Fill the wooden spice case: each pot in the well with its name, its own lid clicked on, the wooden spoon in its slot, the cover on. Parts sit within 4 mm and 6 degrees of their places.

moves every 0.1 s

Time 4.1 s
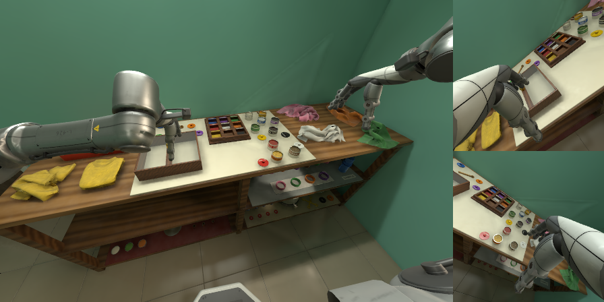C542 R591555354500600500484500599104t509490633i525612635m507613635r489613631e626485247 L458581350500600500516500401103t509510633i525388635m506387635r489387631e377552302

R499499498 L499499499
B502498501
B507492504
B514483509
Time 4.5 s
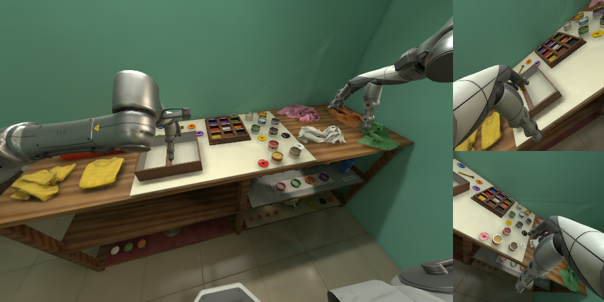C542 R591555354500600500484500599104t509490633i525612635m507613635r489613631e626486247 L458580350500600500516500401103t509510633i525388635m506387635r489387631e378552303

R502501502 B521474514
B528467518
B533461521
B538456523
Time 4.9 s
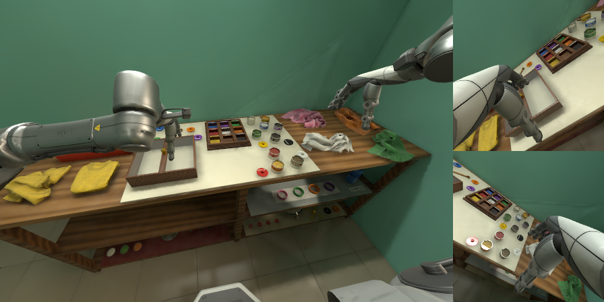C542 R591555354500600500484500599104t509490633i525612635m507613635r489613631e626486248 L457581350500600500516500401103t509510633i525388635m506387635r489387631e377552302

L500499498 B542451526
B544449527
B545448528
B545448528
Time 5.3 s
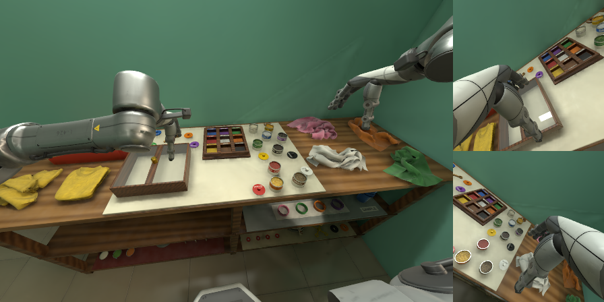C542 R591555354500600500484500599104t509490633i525612635m507613635r489613631e623486243 L457581350500600500516500401103t509510633i525388635m506387635r489387631e375552301

B544449527
B541452526
B537456523
B532462520
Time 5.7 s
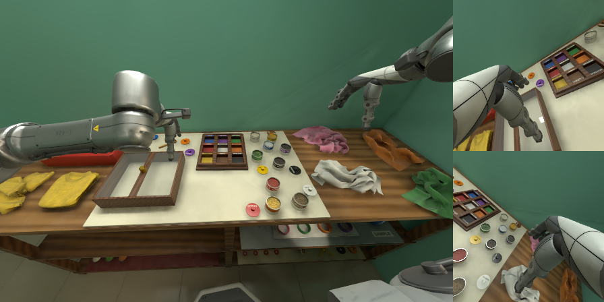C542 R591555353500600500484500599104t509490633i525612635m507613635r489613631e623485243 L457581350500600500516500401103t509510633i525388635m506387635r489387631e375551300

B526469517
B520476513
B512485508
B506493504
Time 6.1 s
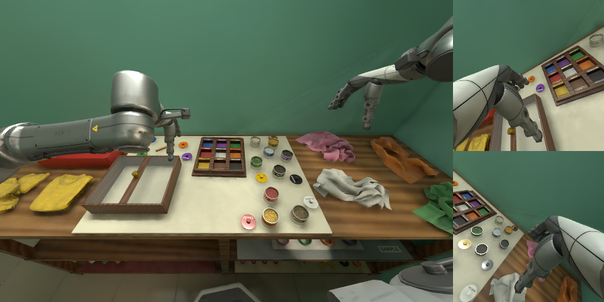C542 R591555353500600500484500599104t509490633i525612635m507613635r489613631e624485245 L457581349500600499516500401103t509510633i525388635m506387635r489387631e376551300

hold
hold
hold
hold
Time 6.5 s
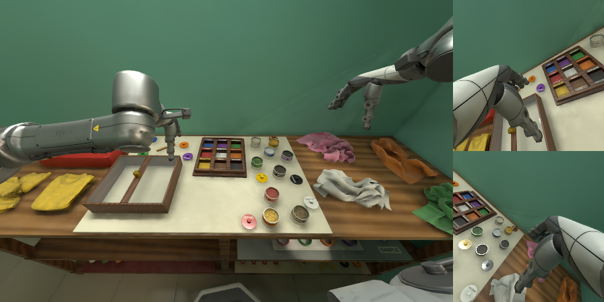C542 R591555354500600500484500599104t509490633i525612635m507613635r489613631e626485247 L458581350500600500516500401103t509510633i525388635m506387635r489387631e377552302

hold
Re513514504
Re527529506
Re532537509
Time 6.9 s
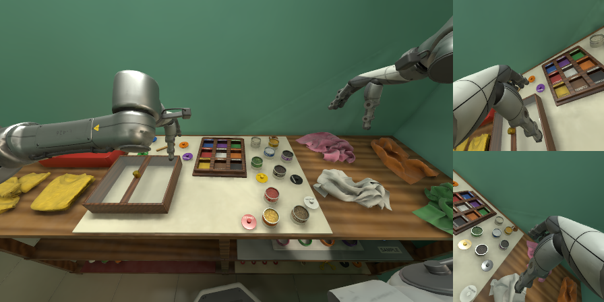C542 R592555354500600500484500599104t509490633i525612635m507613635r489613631e631491247 L458581350500600500516500401103t509510633i525388635m506387635r489387631e378551302

R500499498e528537511
Re524535512
Re520532513
Re516528513
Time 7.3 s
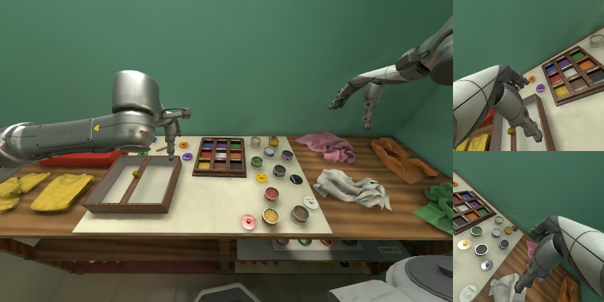C542 R591555353499600500484500599104t509490633i525612635m507613635r489613631e640504251 L457581350500600500516500401103t509510633i525388635m506387635r489387631e377551302

Re513524512
Re510520511
Re507516510
Re506514509
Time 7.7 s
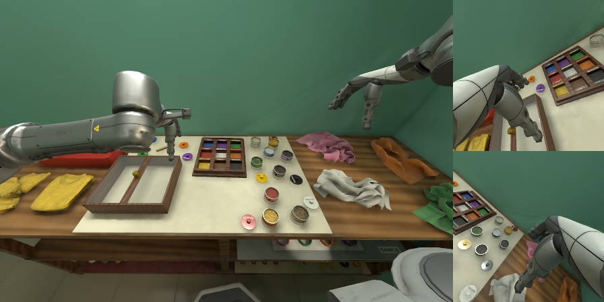C542 R591555353500600500484500599104t509490633i525612635m507613635r489613631e644512253 L457581350500600500516500401103t509510633i525388635m506387635r489387631e377552302

hold
Re504510507
hold
Re503509507
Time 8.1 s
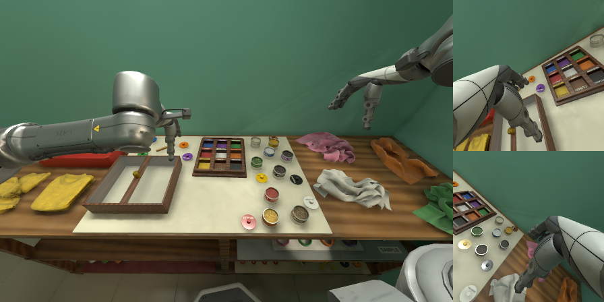C542 R591555353500600500484500599104t509490633i525612635m507613635r489613631e646516255 L457581350500600500516500401103t509510633i525388635m506387635r489387631e377552302

hold
Re502507506
hold
Re502507506
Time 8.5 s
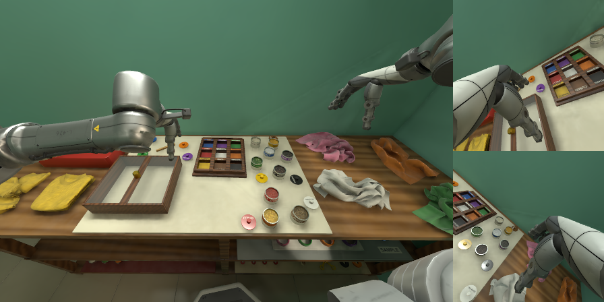C542 R591555353500600500484500599104t509490633i525612635m507613635r489613631e647518256 L457581350500600500516500401103t509510633i525388635m506387635r489387631e377552302

R499499499
Re501505505
hold
Re501505505
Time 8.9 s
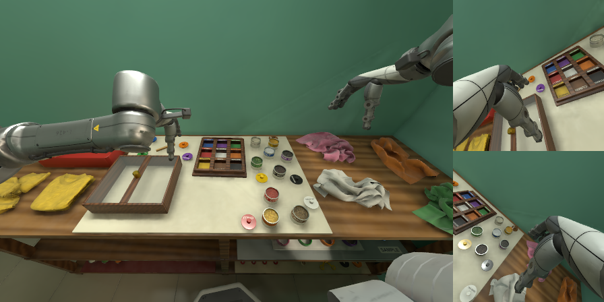C542 R591555353500600500484500599104t509490633i525612635m507613635r489613631e648520257 L457581350500600500516500401103t509510633i525388635m506387635r489387631e377551302

hold
hold
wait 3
Rr500499500
Rr499481501
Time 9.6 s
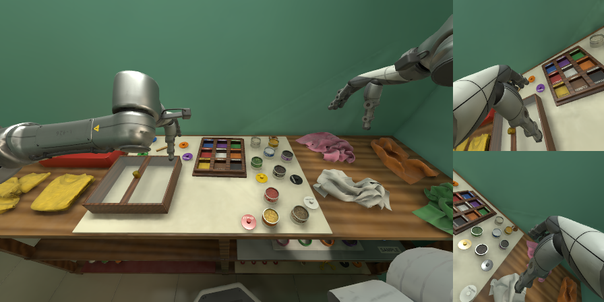C542 R591555354500600500484500599104t509490633i525612635m507613635r489613631e648522258 L457581350500600500516500401103t509510633i525388635m506387635r489387631e377552302

Rr499449488
Ri501500500r500435456
Rr501454447
Rr502483460
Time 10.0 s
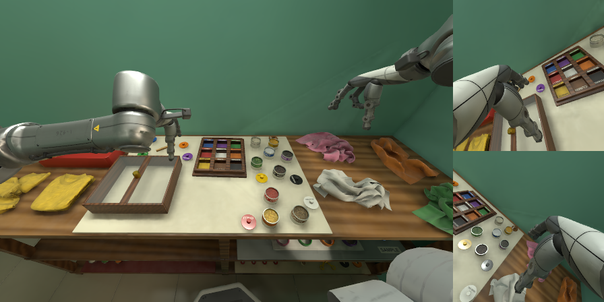C542 R591555354500600500484500599104t509490633i526612635m507613635r488544592e648522258 L457581350500600500516500401103t509510633i525388635m506387635r489387631e377552302

hold
Rr501499493
Rr500501495
Lr500501500
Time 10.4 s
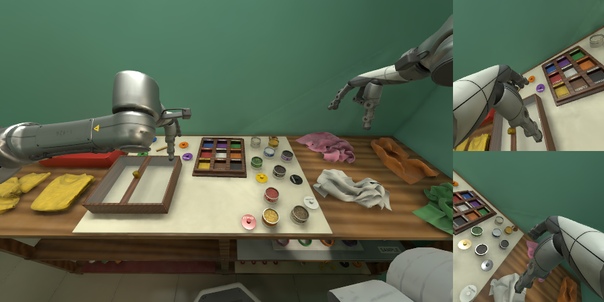C542 R591555354500600500484500599104t509490633i526612635m507613635r490542573e648522258 L457581350500600500516500401103t509510633i525388635m506387635r489387631e377552302

Lr499519501
Li501500500r499551488
Lr500565456
Lr501546447
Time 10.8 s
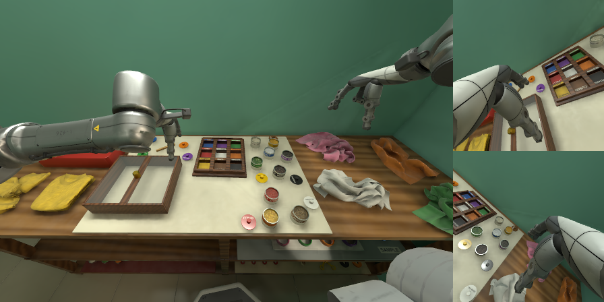C542 R591555354500600500484500599104t509490633i526612635m507613635r489543572e648522258 L457581350500600500516500401103t509510633i525388635m506387635r488426626e377552302

Lr502517460
hold
Lr501501493
R499500499t500503501i500498501m500499500 L500500498t500497501i500502501m500501500r500499495
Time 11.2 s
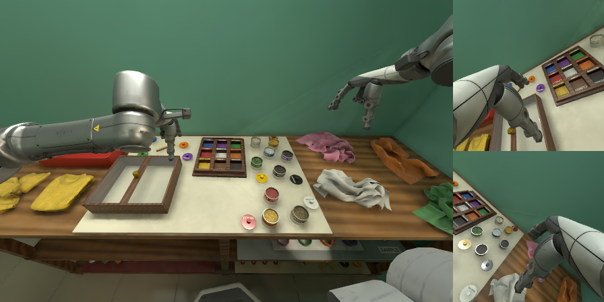C542 R591555354500600500484500599104t509490633i526612635m507613635r489543572e648522258 L457581350500600500516500401103t509510633i526388635m506387635r490458575e377552302

R497508503t501507501i500495501m500495500 L508503496500501500500t501493501i500505501m500505500
R494518509t501510501i500491501m500492500 L519508495500503500500t501490500i500509500m500508500e512498510
R492530517500501500500t502510500i500492499m500490500 L533513493500506500500t502490500i500508499m500510500e519493516
R490540522t501509499i500497498m500489500e498496513 L543517491500508500500t502491500i500505499m500511500e527500521
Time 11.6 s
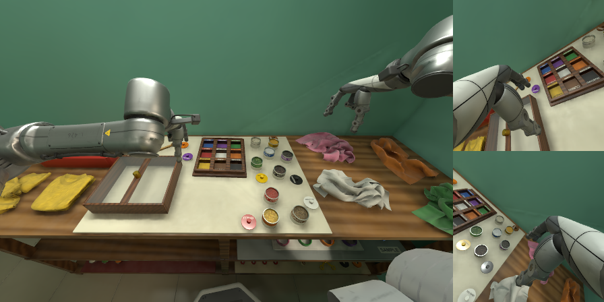C542 R590563358500600499485501599087t510500634i525601638m506605635r489543572e647521261 L465584348500600500511500401086t510500634i526398636m506395635r489457572e382551306

R488545524501501500500t501503499m500495500e493497528 L548520489500509500500t501496500i500505499m500505500e533510523
R488546524t500503500i500500499m500495500e491496532 L548520489500509499500t501496500i500505500m500505500
R487544525501502500500t500502500i500496500m500496500 L548519489500509499500m500504500
R487545524i500495500 L547520488500510499500t500498500i500501500m500502500r500500499
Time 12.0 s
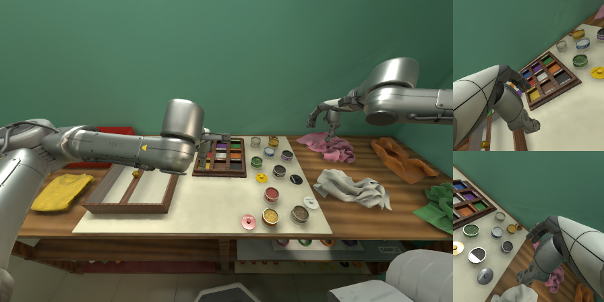C542 R585582368500600499487501599076t511506634i525599635m506597635r489543572e644519273 L485592344499600499499499400074t511494634i526404635m506403635r489457572e397555315

R487546524501502500500i500499500m500499500 L548520488501511499500t500492500i500504500m500504500r500500498
R488546524t500508500i500498500m500497500r500500498 L548520489501511499500t500499500i500501500m500501500r500500499
R488546524501501500500t500501500m500499500r500500499 L548520489500510499500t500501500i500501500r500500501e539512512
R488546524501501500500t500499500 L549520489500510499500r500500501
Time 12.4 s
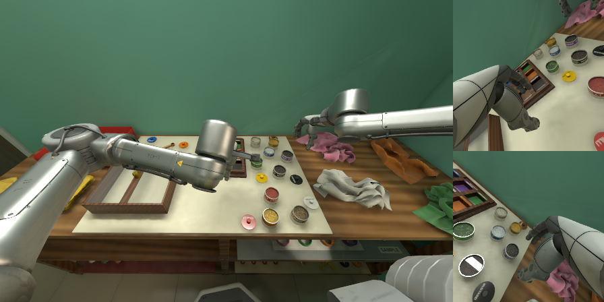C542 R580602379500600499488501599068t512511634i525595636m506594635r489543571e638521289 L506601340499600500483500401069t512491634i526406635m506406635r489457571e413561321

R489542521r500500501 L548519489500510499500
R491536518501501501500 L548519489500511499500
R494527512e489513522 L547519489501510499500
R496518507501501500500 L546520489501509499500
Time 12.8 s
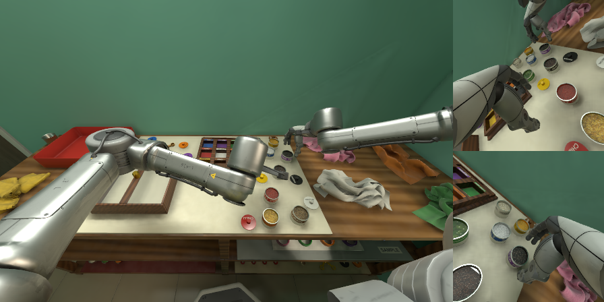C542 R576617386500600499489501599071t512508634i525595636m506594635r489543571e633527301 L527610336499600500469500405070t512492634i526406635m506405635r489457571e430566324

R497509503 L542519489500508499500e536511500
L536517491500506499500e531508499
L526515494500504499500
L516512496501503499500
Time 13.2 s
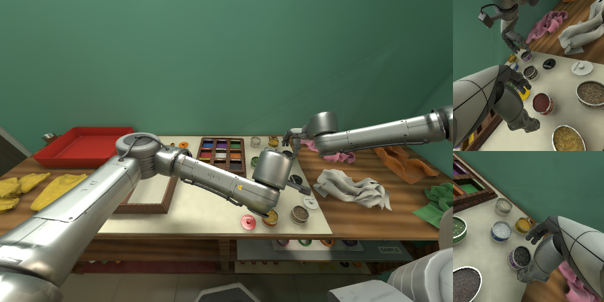C542 R576620387500600499490501600071t512507634i525595636m506594635r489543572e632528303 L542618332499600500460499408070t512492634i526406635m506405635r489457571e443570324

L507507498
hold
hold
hold
hold
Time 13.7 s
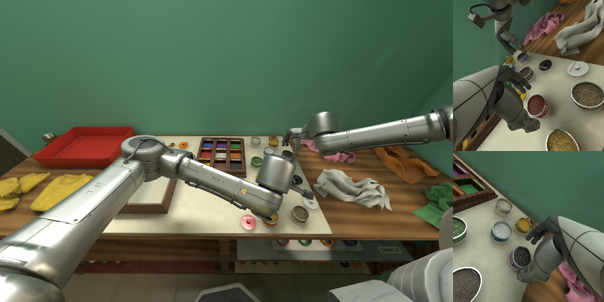C542 R576620388500600500490500600071t512507634i525595636m506594635r489543572e632528303 L544620332500600500459500409070t512492634i526406635m506405635r489457571e445572323

hold
R499498498 L498498499
hold
L499498498
hold
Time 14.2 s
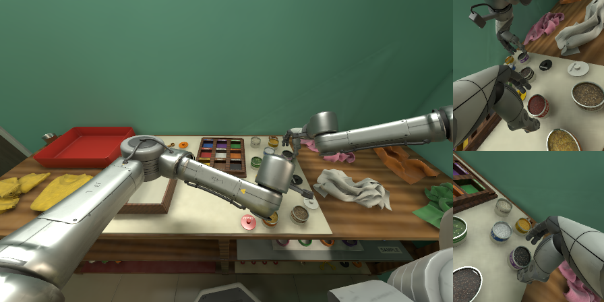C542 R576620387500600500490500600071t512507634i525595636m506594635r489543572e632528303 L544620332500600500459500409070t512492634i526406635m506405635r489457571e445571323

hold
L500510500t500499500i500501500m500501500
L501520501t501495500i500505500m500505500
L501521501t501492500i500508500m500508500
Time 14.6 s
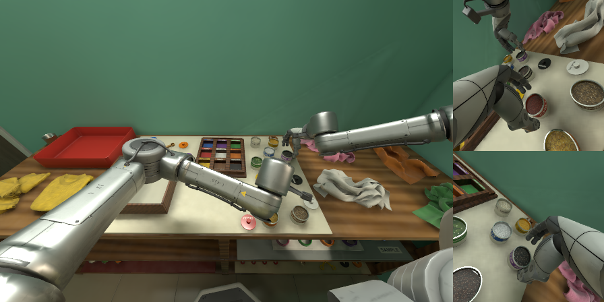C542 R576620387500600500490500600071t512507634i525595636m506594635r489543572e632528303 L544624332500600500459500409067t512491634i525407635m506407635r489457571e445574323

L500515500t502490500i500510500m500510500
L499508500500500500500t501495500i500506500
L499504499t500496500i500502500m500502500r500500499
L499501499t500491499i500503500m500503499r500500497
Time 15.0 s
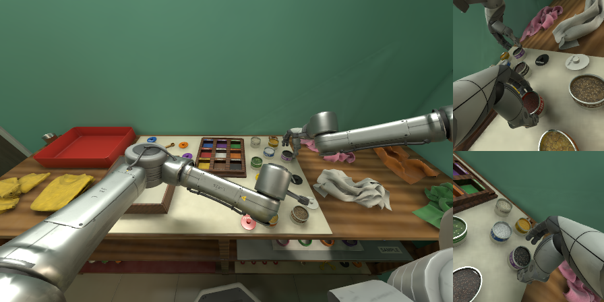C542 R576620387500600500490500600071t512507634i525595636m506594635r489543572e632528303 L545628333500600500459500409051t513483634i525416635m506416635r489457571e445577322

Lt501484497i499507499m500506498
Lt500486497m500507498r500500497
L499497499t501484497i499510498m500510498r500500497
L499488499t501484498r500500497e499490503
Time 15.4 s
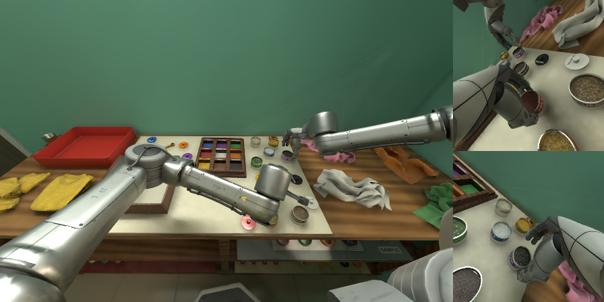C542 R576620387500600500490500600071t512507634i525595636m506594635r489543572e632528303 L545629333500600500459500409047t514480633i525417635m506417635r489457567e445577322

L496478501t501484498r500500497
R499498498 L486471510t501483497r500499497
L474469520t501483497i499508499r500499497
L463477529t501483497r500499497
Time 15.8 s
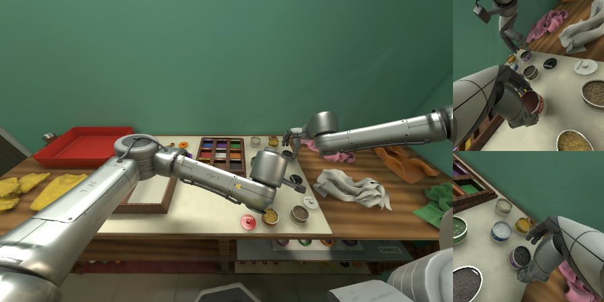C542 R576620387500600500490500600071t512507634i525595636m506594635r489543572e632528303 L539618337500600500459500409047t513481634i526418635m506418635r489456563e439570324

L457487533t501483497
L455494535t501483497r500499498e456492496
L455497536t501483497e457492494
L455498536t501483497r499498499e459494492
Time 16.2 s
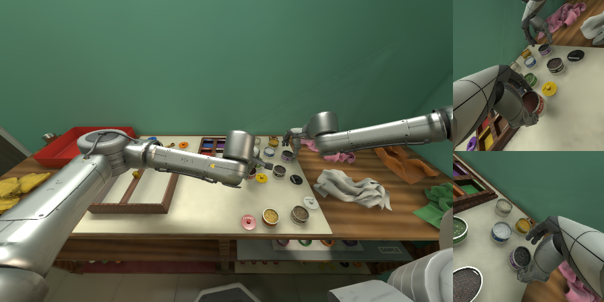C542 R576620387500600500490500599071t512507634i525595636m506594635r489543572e632528303 L521615352500600500459500409047t513481634i526418635m506418635r489455561e421566322

L455498535t500483497e462494491
L455497535t500483497e465493490
L454497536t500483497e469493490
L454498536t500483497e473495490
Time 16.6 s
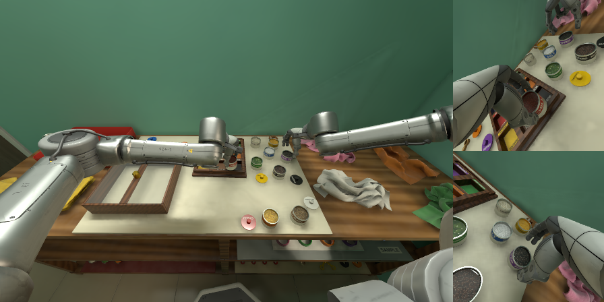C542 R576620387500600500490500600071t512507634i525595636m506594635r489543572e632528303 L503614367500600500459500409047t513481634i526418635m506418635r488453560e406563318

L455498535t500483497e475494490
L456498535t500483497e479493491
L457498534t500483497
L462500529t500483497
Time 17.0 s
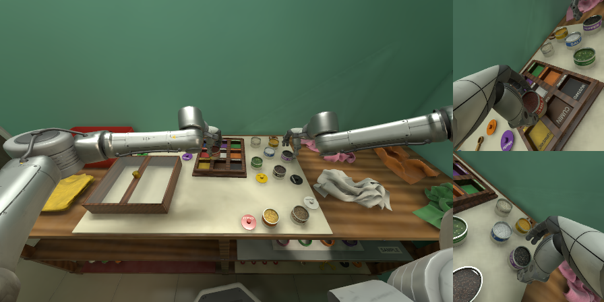C542 R576620387500600500490500600071t512507634i525595636m506594635r489543572e632528303 L484614382500600500459500409047t513481634i526418635m506418635r488453560e396560314

L469501524t500483497
L477504517t500483497
L485505511t500483497
L493503504t500483497m500508499
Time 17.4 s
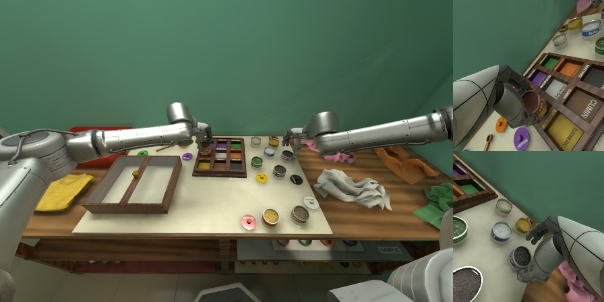C542 R576620387500600500490500600071t512507634i525595636m506594635r489543572e633528303 L474616391500600500459500409047t513481634i526418635m506418635r488453560e393560312

L497500500t500483497
Lt500483497
Lt500483497
Lt500483497
Lt500483497m500508498
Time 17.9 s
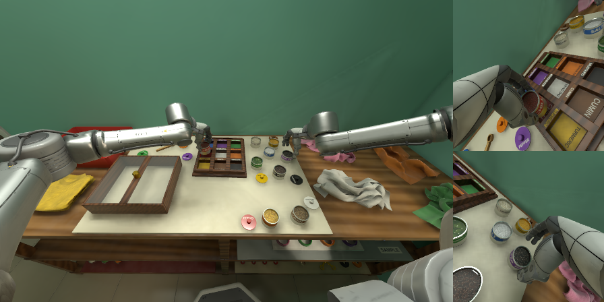C542 R576620387500600500490500600071t512507634i525595636m506594635r489543572e632528303 L474616391500600500459500409047t513481634i526418635m506418636r488453560e393560312

L501499500501500501500t500483497
L503499501502500502500t500483497
L503502502502500503500t500483497
L501507501t500483497
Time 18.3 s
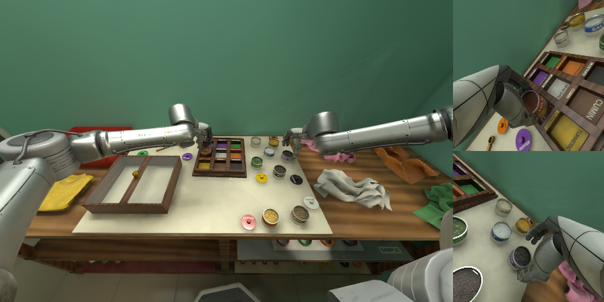C542 R576620387500600500490500600071t512507634i525595636m506594635r489543572e632528303 L475617392497600502459501409047t513481634i526418635m506418635r488453560e394561313

L499511499t500483497
L498514499t500483497
L499514499t499483497
L500512498t499483497
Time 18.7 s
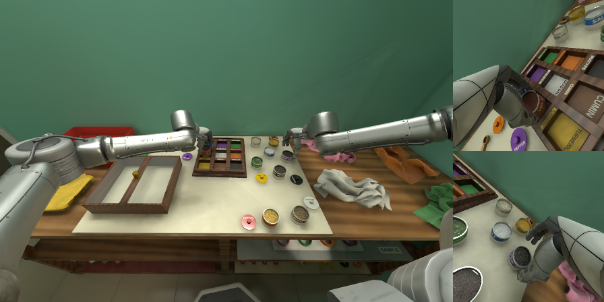C542 R576620387500600500490500600071t512507634i525595636m506594635r489543572e633528303 L475623392497600502459500409047t513481634i526418635m506418635r488453560e395564313

L500508498t499483497
L499506499t499483497
L499503499t499483497
Lt499483497
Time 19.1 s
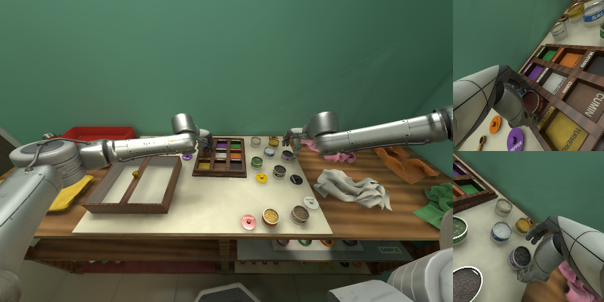C542 R576620387500600500490500600071t512507634i525595636m506594635r489543572e632528303 L475626392497600502459501409047t513481634i526418635m506418635r488453560e395567313

Lt499483497
Lt499483497
Lt499483497
R500505500t501504500i500497500m500497500 Lt499491499i500504500m500504499
R502515502t501507500i500493500m500493500 Lt500499500i500501500m500501500
R503520503t502510500i500491500m500490500 Lt500501500i500499500m500499500
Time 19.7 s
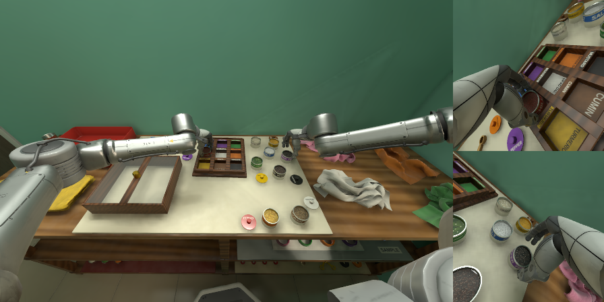C542 R577623388500600499490501600064t512511634i525592636m506591635r489543572e632530304 L475626392497600502459501409048t513482634i526417635m506417636r488453560e396567313

R501517502t502511500i500490500m500489500
R500511500501500500500t501504500i500495500m500495500 L499492499t500501500i500499500m500499500e501493502
R500506498t500498500i500495500m500496500 L499482498500501500500i500499500m500499500e499485502
R500502498t500502500i500498500m500498500 L493476498501505499500t499505500i500495500m500495500
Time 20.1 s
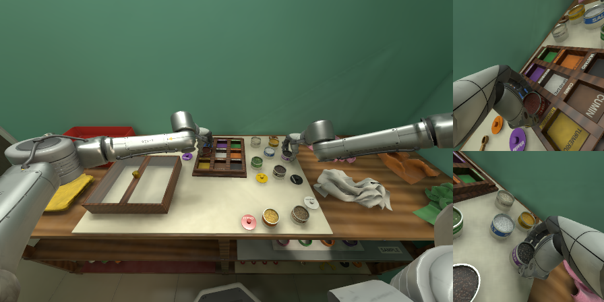C542 R577628388500600500490500599050t513517634i526584636m506583636r489543572e632533305 L475622392497600502459501409051t513483634i526416635m506416636r488453560e395563313

Rt501510499i500496499m500495499r500500497 L481478499501512498500t499504500r500502505
Rt501518498i499494499m500494498 L469485500501516498500r500501505
Rt501517497i499493499m500493498r500500497 L465494500500518498500r501501506
R499493499t501518497i499490499m500491498r500500497 L465501499500518498500r501501506
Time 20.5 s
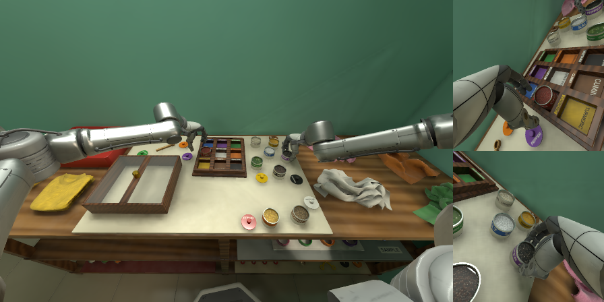C542 R577628388500600500490500600047t513519634i526583635m506582635r489543569e632533305 L465616392499600504441503420059t512487634i526412635m506411636r489454565e386557308

R499483499t501517497m500490498r500500497 L466506500500517497500
R496470500t501517497r500500497 L469510499500516497500r500501504
R489459502t501517497r500500497e495477499 L473514499500515498500r500501502
R476461505t501517497r500501497e486478510 L481517499500512499500
